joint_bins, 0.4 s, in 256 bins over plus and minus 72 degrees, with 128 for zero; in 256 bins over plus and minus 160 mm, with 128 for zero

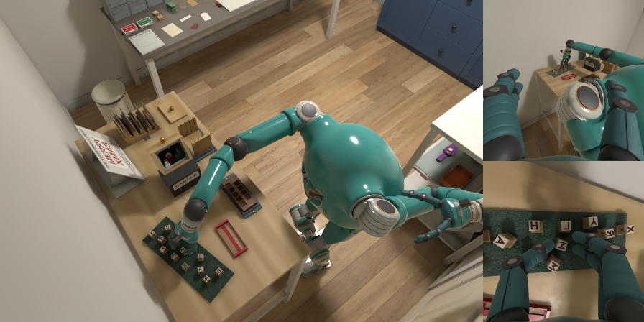R joints 117 19 -64 46 -111 81 -73, 696 60 61, 40 8 -91, 53 -83 16, 28, tips 0 -23 146, 12 22 146, -12 22 146. L joints -44 -4 133 128 5 92 -126, 0 302 311, 94 -32 -9, -32 -95 -2, 126, tips 0 75 145, 12 -74 147, -12 -74 147. Torso joints 403. Base. Camera 586 529 1245, -16 -53 -84, -94 33 -3

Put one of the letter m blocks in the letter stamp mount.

127 126 127 126 127 127 128 56 128 128 128 128 128 128 128 128 128 128 128 128 128 128 128 128 255 128 128 128 128 128 128 128 128 128 128 128 128 128
